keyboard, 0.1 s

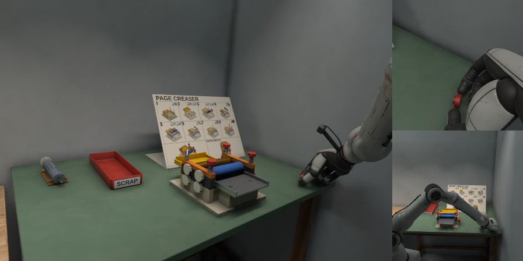R 417 332 855, -49 83 27, 49 0 87, 19, tips 24 38 155, 24 94 157, 9 62 105, -14 57 94, -30 55 84. Base. Camera 335, 2 20 98, 100 -8 0

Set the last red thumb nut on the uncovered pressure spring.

> x6 index 0 -2 0
